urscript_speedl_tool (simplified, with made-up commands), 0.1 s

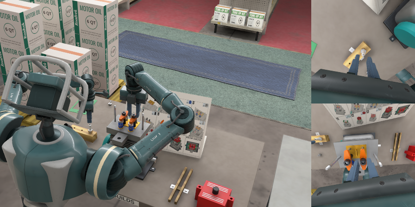R -53 878 1286, 0 100 1, 97 0 -24, 24. L -277 1037 1459, 0 100 0, 12 0 -99, 22. Base. Camera 1165, 3 54 84, 100 -5 0

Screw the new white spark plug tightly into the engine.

right: speedl(in_tool([0.000, -0.001, 0.003, -0.08, 0.06, -2.10]), a=5)
right: rq_move(199)
left: speedl(in_tool([0.000, 0.000, 0.000, 0.00, 0.00, 0.00]), a=5)
left: rq_move(203)
set_base([0.000, 0.000, 0.00])
